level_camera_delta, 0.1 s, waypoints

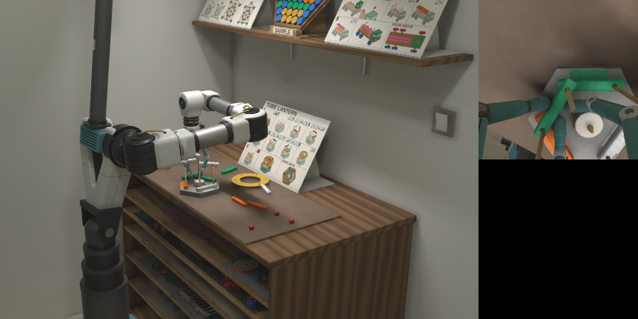R -180 808 2228, 0 100 0, 58 0 -81, 19, tips 0 -19 200, 11 9 199, -11 9 199. Base. Camera 863, 0 32 95, 100 0 0

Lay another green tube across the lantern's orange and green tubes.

R499492500499500500505t500497500i504502500m496502500 B500500500
